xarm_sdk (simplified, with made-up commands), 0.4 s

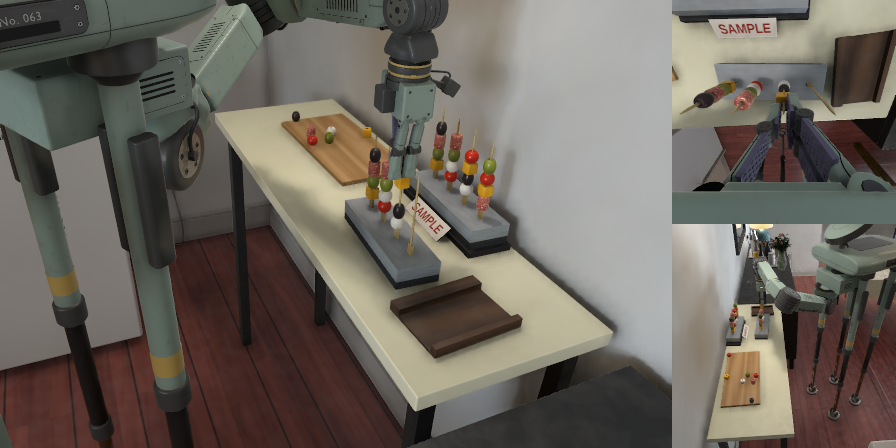R 498 -257 176, 1 0 -100, -52 -86 0, 6. Base. Camera -249 -710 598, 67 52 -53, 63 -78 4
arm.set_servo_cartesian([497.9, -256.7, 175.7, -179.9, -0.3, -31.1])
arm.set_gripper_position(45)
base.move(0.0, 0.0, 0.0)

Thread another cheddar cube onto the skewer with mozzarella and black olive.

arm.set_servo_cartesian([498.2, -256.2, 138.9, -179.9, 0.0, -31.1])
arm.set_gripper_position(58)
